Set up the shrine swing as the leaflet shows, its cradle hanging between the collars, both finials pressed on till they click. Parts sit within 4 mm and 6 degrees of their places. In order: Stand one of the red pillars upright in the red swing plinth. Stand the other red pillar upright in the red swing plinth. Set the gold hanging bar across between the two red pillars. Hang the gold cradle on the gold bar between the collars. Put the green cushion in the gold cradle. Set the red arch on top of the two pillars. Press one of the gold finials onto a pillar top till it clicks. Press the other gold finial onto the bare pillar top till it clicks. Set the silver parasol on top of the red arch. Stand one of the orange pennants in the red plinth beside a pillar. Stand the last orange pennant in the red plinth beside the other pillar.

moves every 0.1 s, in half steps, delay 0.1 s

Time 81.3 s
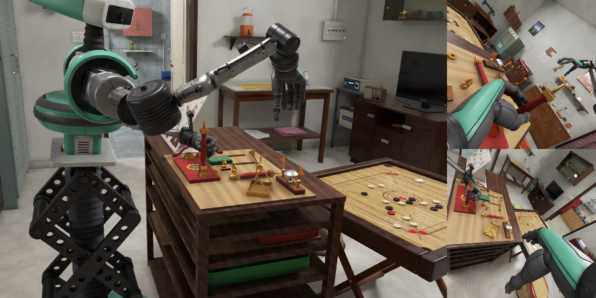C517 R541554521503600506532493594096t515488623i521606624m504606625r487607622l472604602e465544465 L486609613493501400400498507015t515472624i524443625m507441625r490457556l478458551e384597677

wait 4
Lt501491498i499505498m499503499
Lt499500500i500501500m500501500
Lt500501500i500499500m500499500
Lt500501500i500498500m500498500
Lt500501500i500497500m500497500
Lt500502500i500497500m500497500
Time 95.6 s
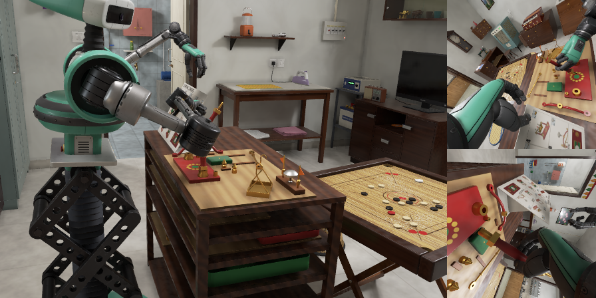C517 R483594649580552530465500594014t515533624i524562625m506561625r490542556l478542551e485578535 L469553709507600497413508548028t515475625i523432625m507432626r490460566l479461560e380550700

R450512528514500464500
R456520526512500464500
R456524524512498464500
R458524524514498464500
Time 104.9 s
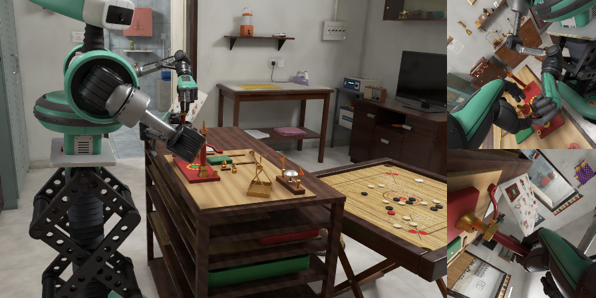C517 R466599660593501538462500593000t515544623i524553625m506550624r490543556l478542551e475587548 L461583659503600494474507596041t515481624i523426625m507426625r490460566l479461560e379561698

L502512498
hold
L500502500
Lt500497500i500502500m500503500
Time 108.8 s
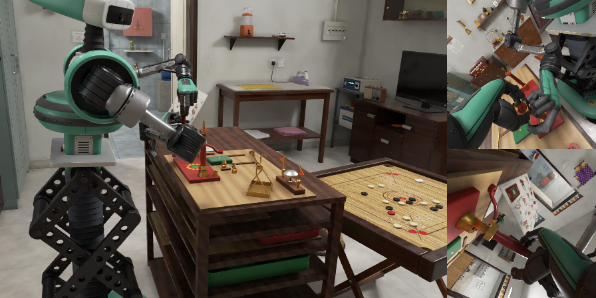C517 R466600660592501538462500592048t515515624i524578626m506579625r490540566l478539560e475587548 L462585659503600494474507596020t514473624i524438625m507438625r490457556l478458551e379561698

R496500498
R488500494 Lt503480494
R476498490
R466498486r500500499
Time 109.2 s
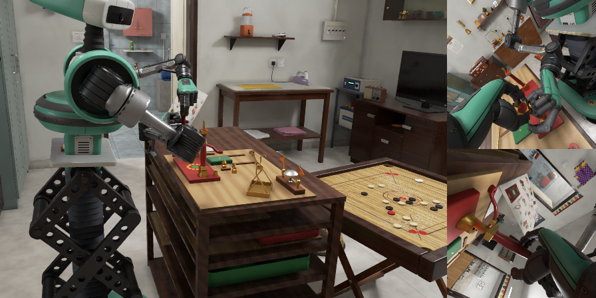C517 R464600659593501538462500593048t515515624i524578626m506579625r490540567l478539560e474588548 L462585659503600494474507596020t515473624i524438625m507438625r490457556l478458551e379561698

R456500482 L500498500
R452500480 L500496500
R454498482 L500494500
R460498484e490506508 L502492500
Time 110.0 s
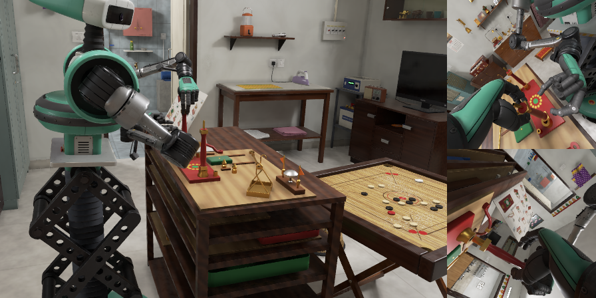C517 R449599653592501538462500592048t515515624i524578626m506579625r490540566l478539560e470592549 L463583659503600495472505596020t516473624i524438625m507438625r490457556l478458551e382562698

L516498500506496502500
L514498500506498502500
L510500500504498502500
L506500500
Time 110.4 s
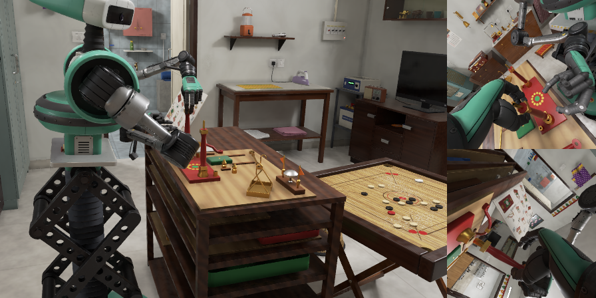C517 R449599653593501538462500593048t515515624i524578626m506579625r490540566l478539560e470592549 L467583659501600499470501595020t516473624i524438625m507438625r490457556l478458551e386563698

hold
L500498500
hold
hold
hold
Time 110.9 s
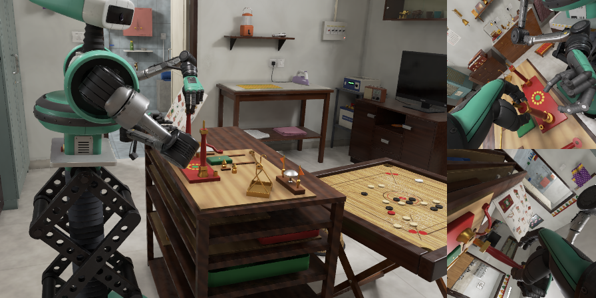C517 R449599653593501538462500593048t515515624i524578626m506579625r490540566l478539560e470592549 L467583660501600500470501595020t516473624i524438625m507438625r490457556l478458551e386563697

hold
L500500500
L502502500
hold
L502502498
L502504500
L502506500
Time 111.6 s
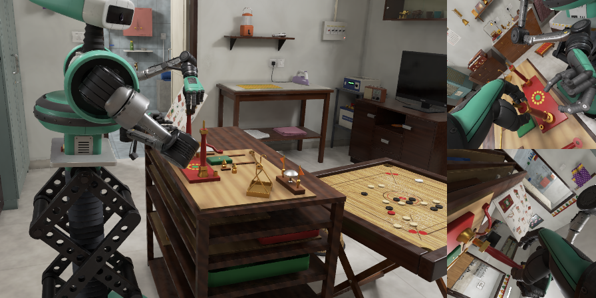C517 R449599653593501538462500593048t515515624i524578626m506579625r490540566l478539560e470592549 L468584659501600499470501595020t516473624i524438625m507438625r490457556l478458551e387564697

L500506500
L500510500
L500512500
L498516498
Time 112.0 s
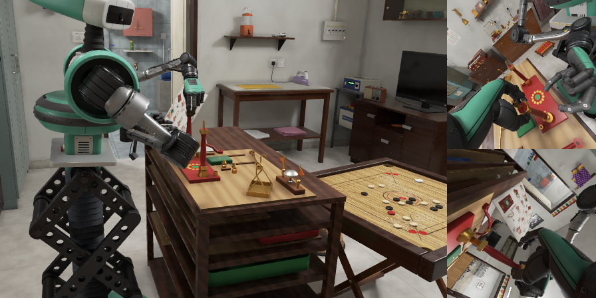C517 R449599653593501538462500593048t515515624i524578626m506579625r490540566l478539560e470592549 L468586660501600500470501595020t516473624i524438625m507438625r490457556l478458551e386564697

L498518498500500498500
L498518500
L498516500500498498500
L498510498
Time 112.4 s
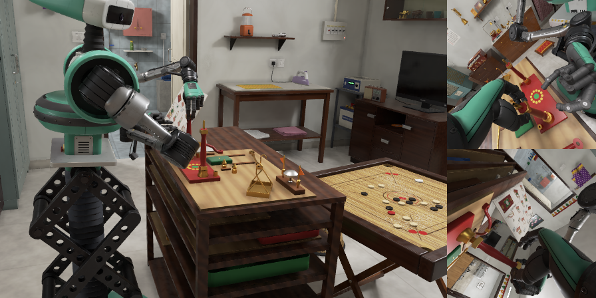C517 R449599653593501538462500593048t515515624i524578626m506579625r490540566l478539560e470592549 L468590660502600500470501595020t516473624i524438625m507438625r490457556l478458551e384565697

L498506498
L500502500
hold
hold
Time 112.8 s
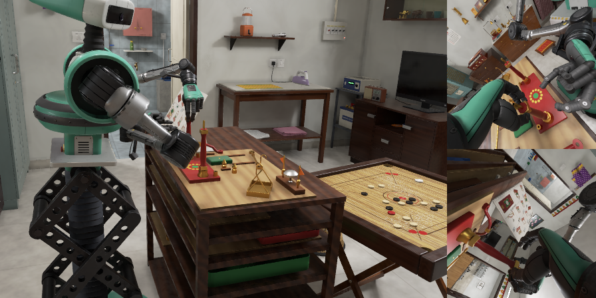C517 R449599653593501538462500593048t515515624i524578626m506579625r490540566l478539560e470592549 L467591659502600500469501595020t516473624i524438625m507438625r490457556l478458551e383565697

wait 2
Lt501490498i499505499m499506498
Lt500499500i500501500m500501500
Lt500501500i500499500m500499500
Lt500501500i500498500m500498500
Lt500501500i500497500m500498500
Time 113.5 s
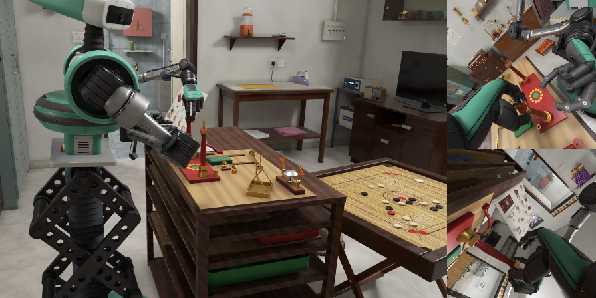C517 R449599653593501538462500593048t515515624i524578626m506579625r490540566l478539560e470592549 L467591659502600500469501595023t515475625i524436625m507437626r490457556l478458551e384565697

Lt500502500i500497500m500497500
Lt500507500i500492500m500491500r500502504l500501503
Lt500505500r500501504
Lr500502507l501502506
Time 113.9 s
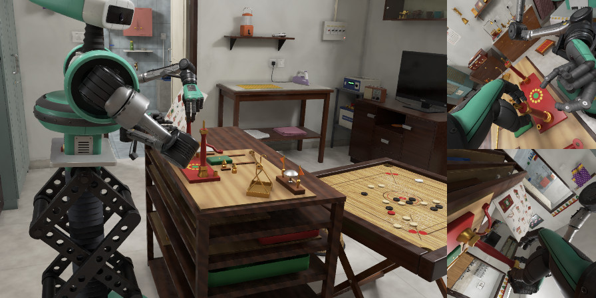C517 R449599653593501538462500593048t515515624i524578626m506579625r490540566l478539560e470592549 L467591659502600500469501595033t515479625i524431625m507431626r490458558l478459552e384565697

Li500498500r500500504l501501503
Lt500499500r500500504l500500503
Lr500500502l500500502
L500498500r500500502
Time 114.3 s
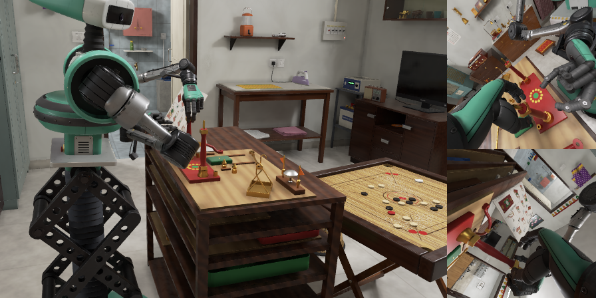C517 R449599653593501538462500593048t515515624i524578626m506579625r490540566l478539560e470592549 L467591659502600500469501595038t515480625i524427626m507427626r490459563l478460557e384565697

L500494500r500500502
L500486500l501500501e502490502
L500478498r500501501
L500466500
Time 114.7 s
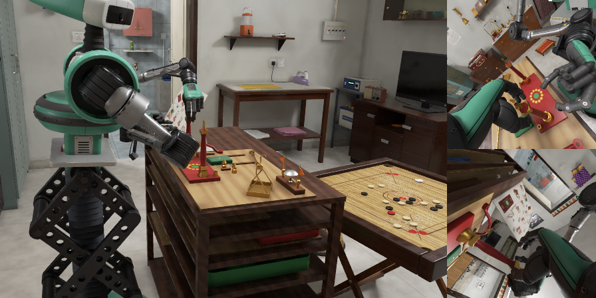C517 R449599653593501538462500593048t515515624i524578626m506579625r490540566l478539560e470592549 L467589659502600500469501595037t515479625i524427626m507427626r490459565l478460559e384563698

L500454500r500501501l500501501
L500448500
L498450498
L498460498
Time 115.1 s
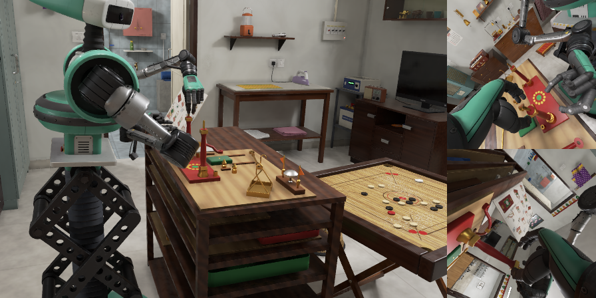C517 R449599653593501538462500593048t515515624i524578626m506579625r490540566l478539560e470592549 L467580659502600500469501595037t515479625i524427626m507427626r490460566l478461560e387562698

L500472500
L500484500l501500500
L500492500
hold
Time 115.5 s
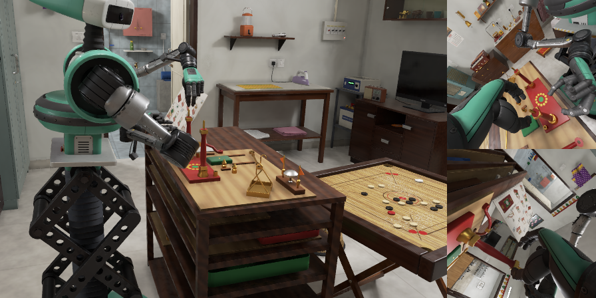C517 R449599653593501538462500593048t515515624i524578626m506579625r490540566l478539560e470592549 L467574659502600500469501595037t515479625i524427626m507427626r490460566l479461560e388561698

hold
hold
hold
Li500499500
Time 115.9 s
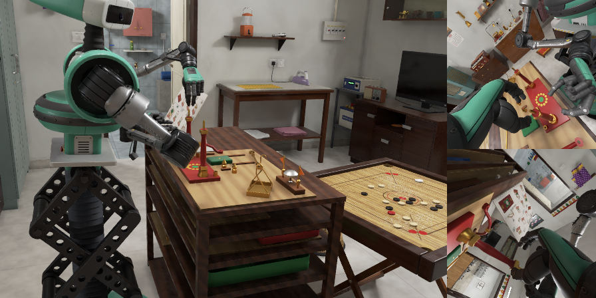C517 R449599653593501538462500593048t515515624i524578626m506579625r490540566l478539560e470592549 L467574659502600500469501595037t515479625i524427626m507427626r490460566l479461560e388561698

Lt499504500i499494501m499505497
Lt500515501i497483502m498518485
Lt500525500i494474500m499528465
Lt500528498i493475497m501523458
Li494484496m501509469
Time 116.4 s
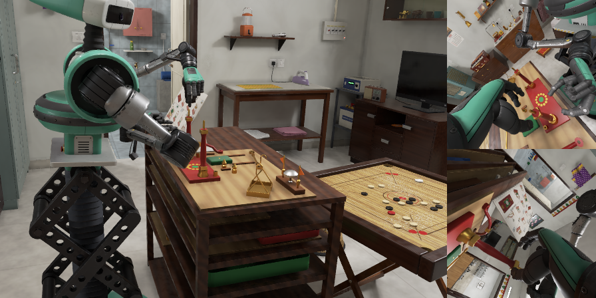C517 R449599653593501538462500593048t515515624i524578626m506579625r490540566l478539560e470592549 L467574659502600499469501595054t515498626i520405627m505451601r490460566l479461560e388561698

Lt500510498m501500484
Lm500500492
hold
R500498498 L502500500t500497501i500503501
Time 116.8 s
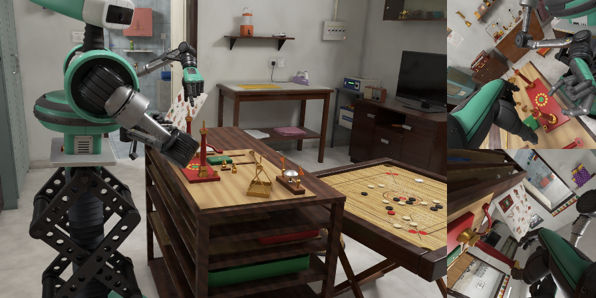C517 R449599653593501538462500593048t515515624i524578626m506579625r490540566l478539560e470592549 L467574659502600499469501595072t515512623i515394624m506455576r490460566l479461560e388561698

R508494492 L508506502500496500500t500491501i500509501
R518486482500502500500 L518514502498490502500t500489501i500511501
R534476468500504500500 L532524506498482502500t500488500i500512500
R548466456500506502500 L546534508496476502500t500491497i500513491
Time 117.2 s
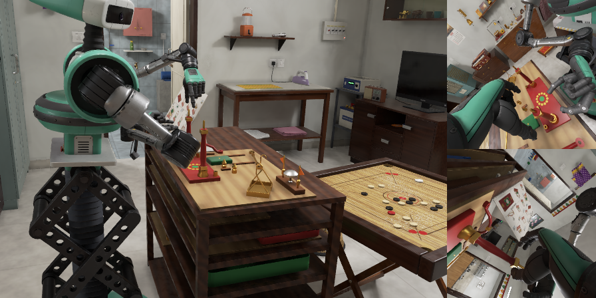C517 R452597650593501537463500593048t515515624i524578626m506579625r490540566l478539560e473591545 L470576660501600499464502593057t515502624i515405625m506456574r490460566l479461560e390562697

R562458444498506502500 L558544510494470504500t500490491i500514485
R568452438498508502500e544468436 L564550512494466504500t501487483i501511484
R570450436500508502500e542464432 L566550514494464504500i501509490
R568452436500508502500e534464428 L564552514494464504500t500490490i501510496
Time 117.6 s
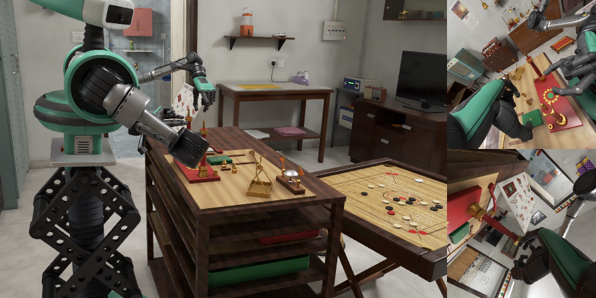C517 R465588638594503533467500594048t515515624i524578626m506579625r490540566l478539560e481584531 L482586662499600494444504583033t517487613i516422610m506456574r490460566l479461560e395567695

R568452436500510502500e526462426 L564550512494464502500t500489496i501510499
R566454440500512504500 L566550512494464502500t501489499i501505500
R560460446502514508500 L566552514496464504500t501490500i500505500
R552468454506516514500 L566552514496464504500t500501500i500501500
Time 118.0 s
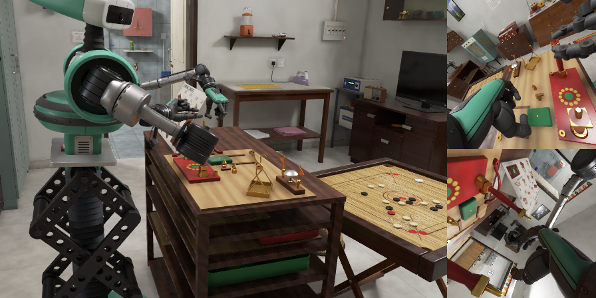C517 R480579624596506526474500596048t515515624i524578626m506579625r490540566l478539560e486577516 L496597665498599488424506565016t517475606i517432608m506456574r490460566l479461560e402571692

R546476462508520518500 L566550514494464502500t500502499i501505498m500500498r500500498l500500498
R540482468510522522500 L564550514494464502500t500503500i500502500m500500501r500500499l500499500
R536484470512524524500 L564552514494462504500t500498500m500500501r501500500l500500501e536510480
R538484470512524524500e502498496 L566552512494462504500t501496500r500500501l500500501
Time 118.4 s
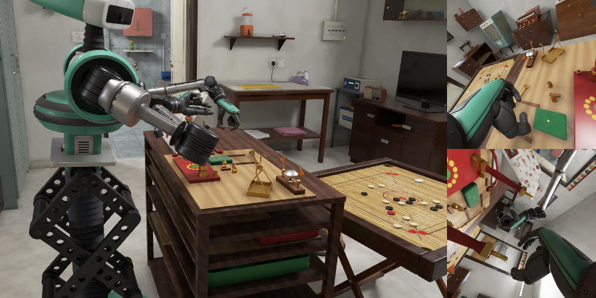C517 R490574616597519513489490599048t515515624i523578626m506579625r490540566l478539560e485577512 L511608668498598483410505542015t517475606i518435607m506457574r490460565l479461559e409575687

R538484470512524524500e502496498 L566550514496464502500t500498500
R538484470514524526500e500498498 L566550512496464502500t500496498i501505498m500500499r500500499l500500499
R538484470514524526500 L566548514494464502500t500498500i500501500m501500500r500499500l501500500
R538484470512524524500 L562548512494464504500t500497499i500503499m500500499r500500499l501500499
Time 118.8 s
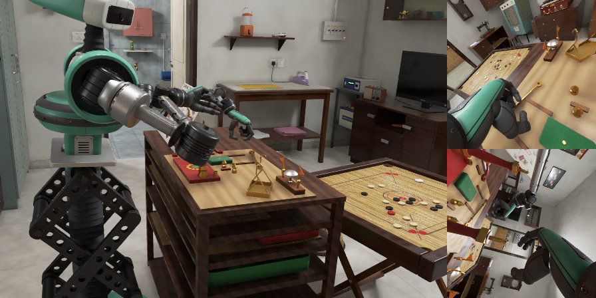C517 R498572609593537499509481598048t515515624i523578626m506579625r490540566l478539560e485576511 L525619670500598478401504517010t517471606i518437607m506457574r490460566l478461559e419577680

R540484470512524524500 L558544512496468504500t500500501i499498501m500500501r500500501l500500501
R540484470512524526500 L550536510498472502500
R538484470512524526500 L534526508498480500500
R538484470512524524500 L520514504500486500500
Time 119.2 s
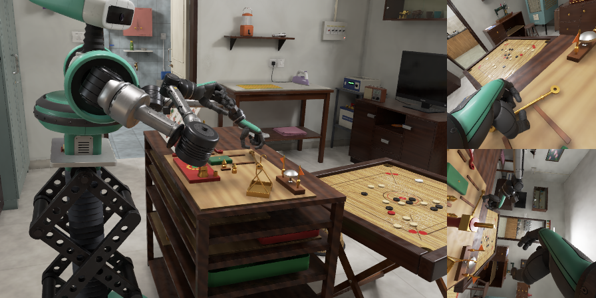C517 R506569602583555487530476592048t515515624i523578626m506579625r490540566l478539560e485576510 L536628673502597474400501495009t517470606i518436608m506457574r490460566l478461560e429576672

R538484470512524524500 L510506502
R540484470512524524500
R540484470512524524500
R540484468512524524500
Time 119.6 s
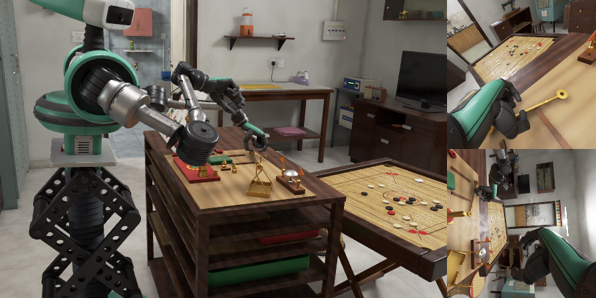C517 R514567595568570479551476583048t515515624i523578626m506579625r490540566l478539560e486575511 L538630673503597474400501490010t517471606i517435608m506457574r490460566l478461560e430576671

R540484468512524524500
R542484468512524526500
R542484468512524526500
R542486468512524524500
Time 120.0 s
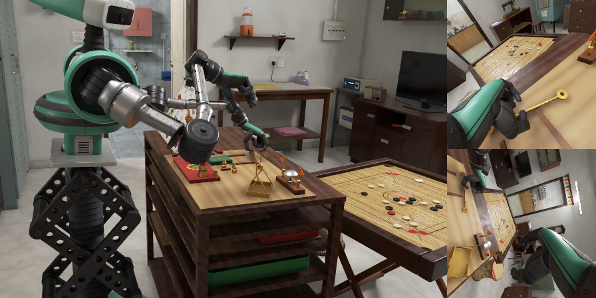C517 R522564588549584475569481570048t515515624i523578626m506579625r490540566l478539560e487574512 L538630673503597474400501490010t517471606i517435608m506457574r490460566l478461560e430576671

R540486468512524524500
R540484466512524524500e508484504
R542486466512524524500
R542486466512524524500
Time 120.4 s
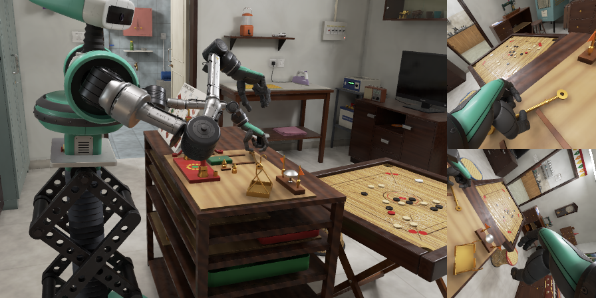C517 R531562581528593477583489555048t515515624i523578626m506579625r490540566l478539560e488572513 L538630673503597474400501490010t517471606i517435608m506457574r490460566l478461560e430576671

R540486464512522524500e508476494
R536486456512520520500e506468474
R530488440512518514500e500468450
R520488426512512510500e492470426
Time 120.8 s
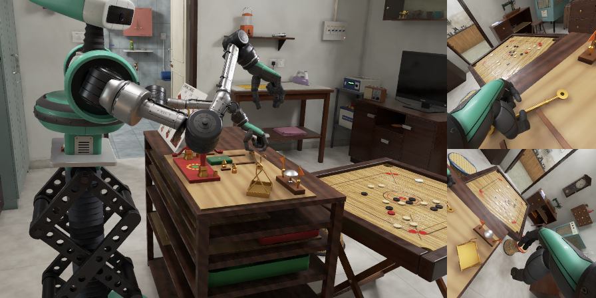C517 R538559572508598483591500540048t515515624i524578626m506579625r490540566l478539560e489566508 L538630673503597474400501490010t517471606i517435608m506457574r490460566l478461560e430576671

R510488410512506506500e478468400 L498500500
R504488400512502500500e464474392
R500488394510500498500e452486398
R500490394510500498500
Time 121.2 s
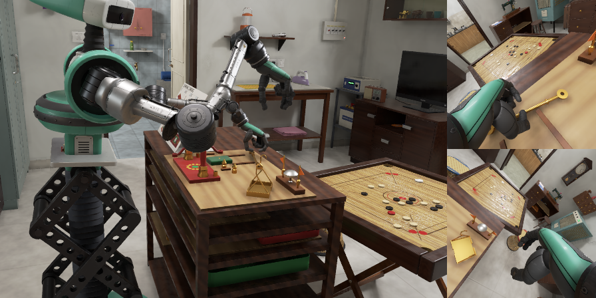C517 R540557553505599491593499536048t515515624i523578626m506579625r490540566l478539560e482561487 L538630673503597474400501490010t517471606i517435608m506457574r490460566l478461560e430576671

R502488394510500498500
R502490396510500498500 L500500500
R500490404510502498500
R500492420508502498500
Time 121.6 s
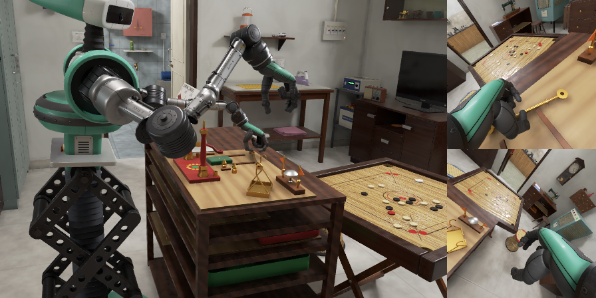C517 R541555531506600499593494536048t515515624i523578626m506579625r490540566l478539560e468558469 L538630673503597474400501490010t517471606i517435608m506457574r490460566l478461560e430576671

R500494444504500500500e464488468
R500496468502500500500e482500486
R500498486e494504496
Re500500500
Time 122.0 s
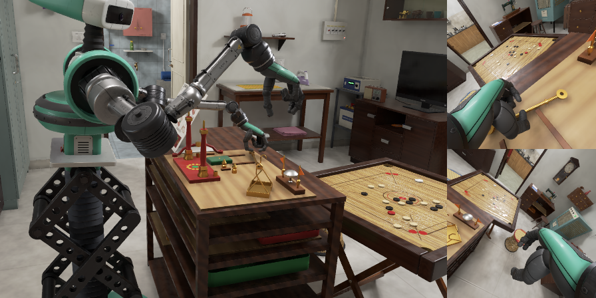C517 R541554520507600502593493535048t515515624i523578626m506579625r490540566l478539560e463556465 L538630673503597474400501490010t517471606i517435608m506457574r490460566l478461560e430576671

R500500500
hold
hold
hold
hold
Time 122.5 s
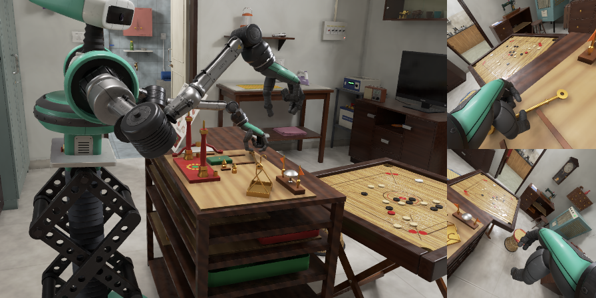C517 R541554520507600502593493535048t515515624i523578626m506579625r490540566l478539560e463556465 L538630673503597474400501490010t517471606i517435608m506457574r490460566l478461560e430576671

R498500502
hold
hold
L500500500
L500504500
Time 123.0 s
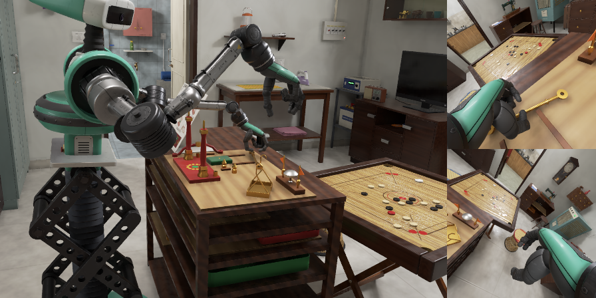C517 R541554520507600502593493535048t515515624i523578626m506579625r490540566l478539560e463556465 L538630673503597474400501490010t517471606i517435608m506457574r490460566l478461560e430576671

L500510500498500498500
L500520502
L500528502500500498500
L502534502500500498500
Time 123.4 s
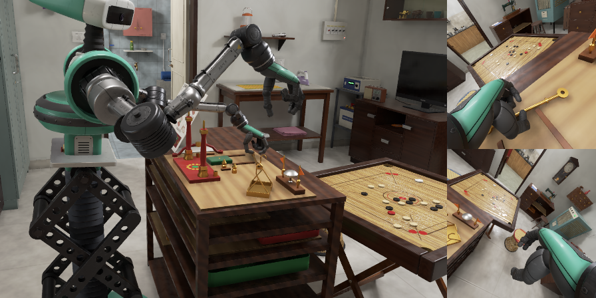C517 R541554520507600502593493535048t515515624i523578626m506579625r490540566l478539560e463556465 L538634673504596474400502490010t517471606i517435608m506457574r490460566l478461560e430577670

L502534500500500496500
L500526500
L500520500
L500512500
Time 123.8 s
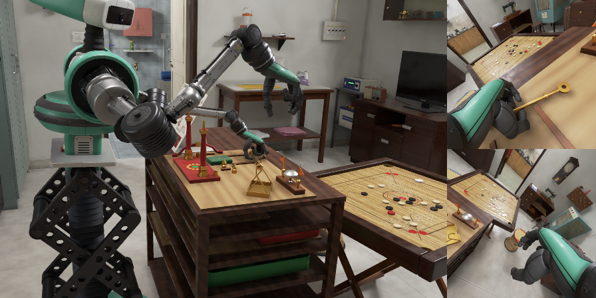C517 R541554520507600502593493535048t515515624i523578626m506579625r490540566l478539560e463556465 L539640674506596474401504490010t517471606i517435608m506457575r490460566l478461560e432579667

L500508500
hold
hold
Lt500498501i500503500
Lt500496501i501505500
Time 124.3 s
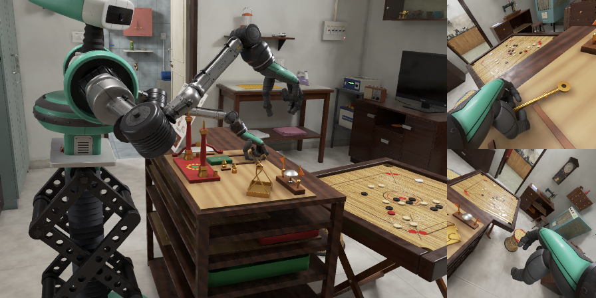C517 R540554520507600502593493535048t515515624i523578626m506579625r490540566l478539560e463556465 L539640674506596474401504490009t517470605i518436608m506457574r490460566l478461560e432579667

hold
Li501505500
Lt500498501i501505500
Li500505500
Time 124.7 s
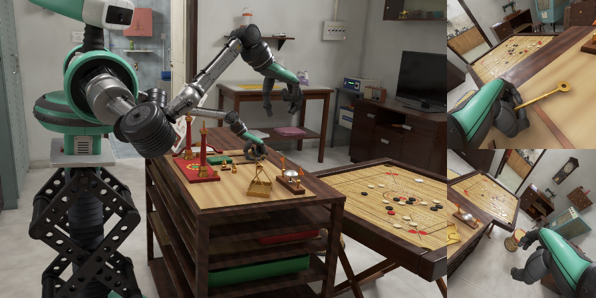C517 R540554520507600502593493535048t515515624i523578626m506579625r490540566l478539560e463556465 L539640674506596474401504490003t518467606i519442608m506457574r490460566l478461560e432579667

Lt500498501i500505500
Lt499497501i500505500
Lt499498501i500502500
Lt500499499i501502498m500500499r500500499l501500499
Lt500497498i501504497m500500497r500500497l501500497
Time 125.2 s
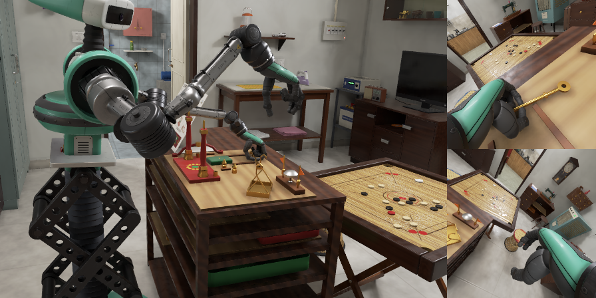C517 R540554520507600502593493535048t515515624i523578626m506579625r490540566l478539560e463556465 L539640673506596474401504490000t518465606i519446608m506457574r490460566l479461560e432579667

Lt500496498i501505497
Lt500495499i501505498m500500497r500500497l501500497
Lm500500497r500500497l501500497
Li501505498m500500497r500500497
Lm500500497r500500497l500500498
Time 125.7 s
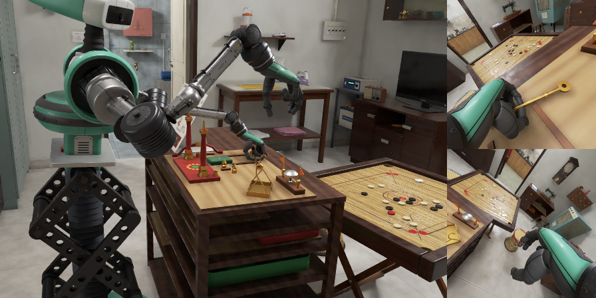C517 R540554520507600502593493535048t515515624i523578626m506579625r490540566l478539560e463556465 L539640674506596474401504490000t518465605i520446608m506457570r490460562l479461556e432579667

Lm500500497r500500497l500500498
hold
L498504500m500500497r500499497l500499498
L498500500
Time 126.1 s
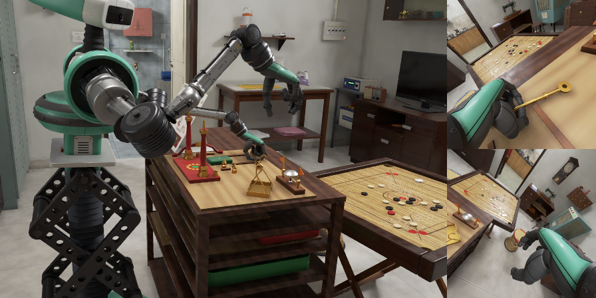C517 R540554520507600502593493535048t515515624i523578626m506579625r490540566l478539560e463556465 L539640673506596474401504490000t518464605i520446608m506457566r491460558l479460553e432579667

L498492502
L498482502m500499498r499499499l500499499
L500472500t500497498i500504498
L500470498t501498499i500502499m500499500r499498500l500499500
